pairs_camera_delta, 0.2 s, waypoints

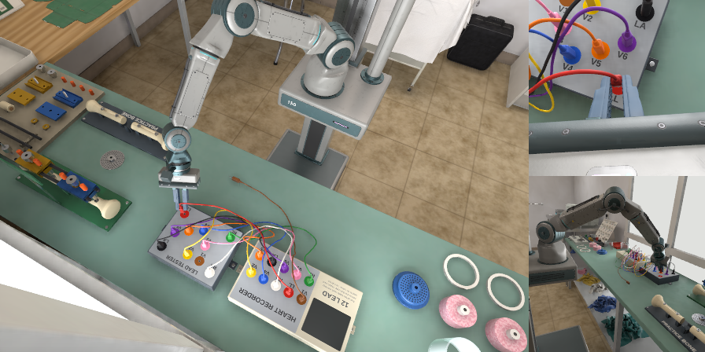R -254 91 928, -6 89 45, -100 -6 -1, 12. Base. Camera 958, 5 -51 -86

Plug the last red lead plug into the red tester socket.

position x=-1 y=+1 z=+4 rotation rx=+0.1 ry=+0.0 rz=+0.0 grip=-12 | base forward=+0 left=+0 turn_left=+0.0
